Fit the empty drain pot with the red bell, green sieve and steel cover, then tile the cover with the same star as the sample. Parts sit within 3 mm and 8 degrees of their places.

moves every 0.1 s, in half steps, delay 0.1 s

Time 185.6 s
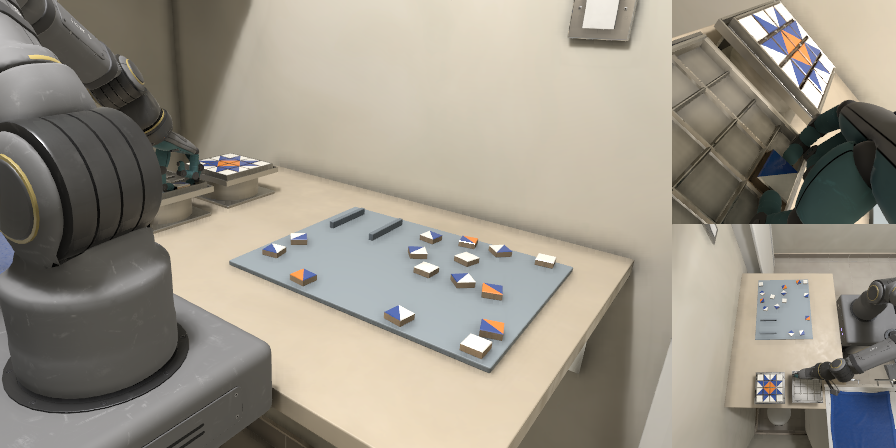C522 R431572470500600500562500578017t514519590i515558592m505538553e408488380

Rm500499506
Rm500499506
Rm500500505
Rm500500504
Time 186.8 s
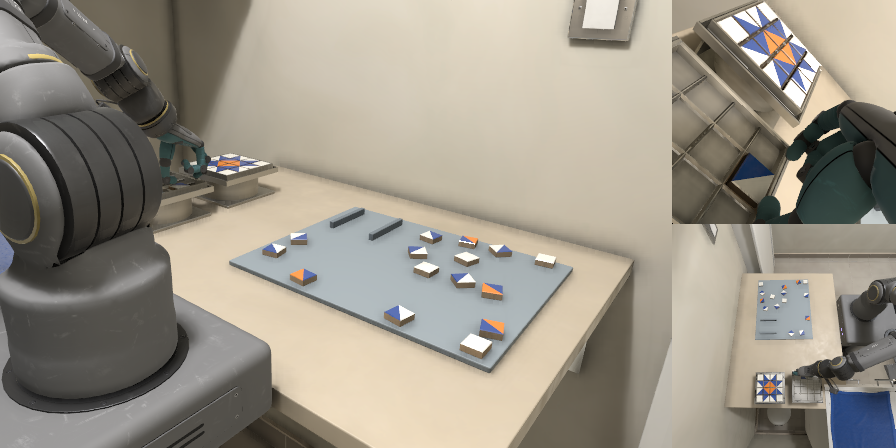C522 R435569469500600500566500575021t514516591i514563591m505536562e409486379

R605492466500544500500e500504506
R607494461500546500500e499506509
R605496456500546500500
R602498453500546500500
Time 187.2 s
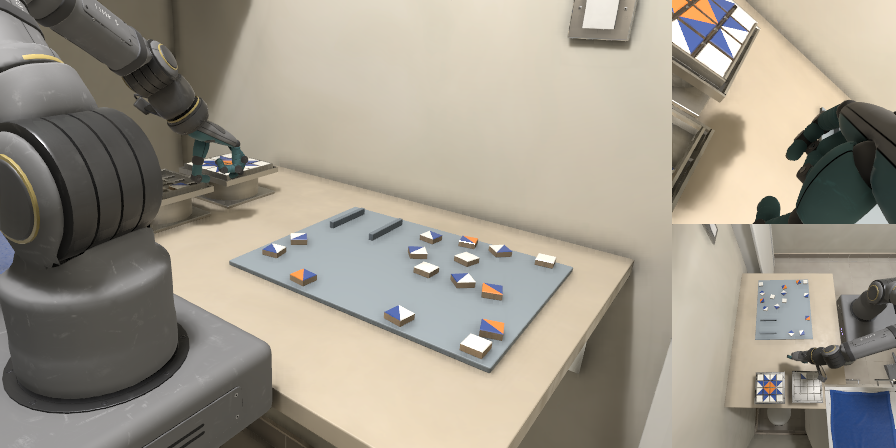C522 R451567464500600500582500557022t514516591i514563591m505536562e410486379

R600500449500548500500
R599500445500548500500
R594502441499548498500
R592502435499546498500
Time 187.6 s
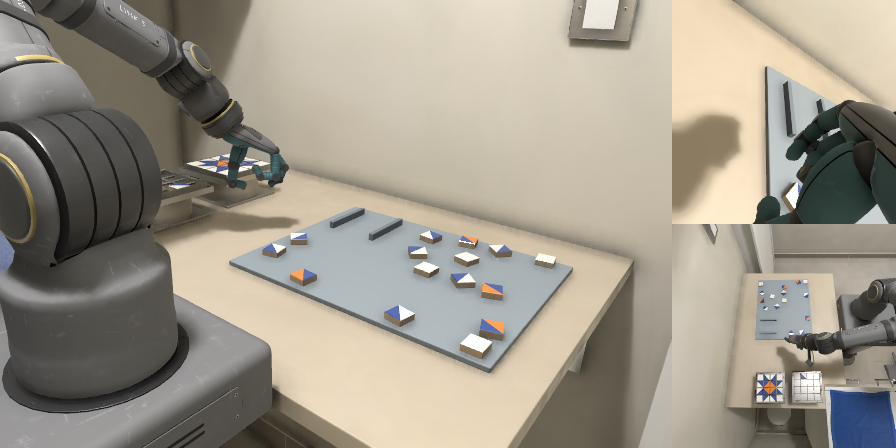C522 R468567456500600501595500532022t514516591i514563591m505536562e411487381

R589504432500546500500
R587504429500546500500
R585506423500548500500
R581506418498548501500
